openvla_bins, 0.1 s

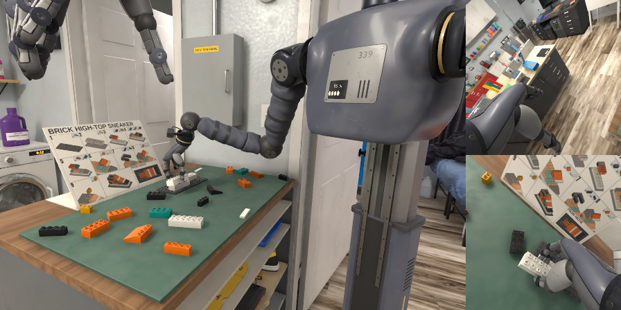R -213 85 1009, 20 97 11, -88 13 45, 28, tips 15 25 125, 24 68 125, 6 68 125, -9 41 58, -21 40 52. L -125 -85 263, -2 98 21, 84 -10 54, 96, tips 15 12 123, 21 -106 124, 4 -106 125, -13 -107 122, -28 -104 102. Base. Camera 371, 2 -98 -21

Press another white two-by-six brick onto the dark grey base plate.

120 126 141 125 132 120 33 128 128 128 128 129 128 128 128 128 127 129 128 128 129 128 128 128 128 128 128 128 255 128 128 128 128 128 128 128 128 128 128 128 128 128 128 128 128 128 128
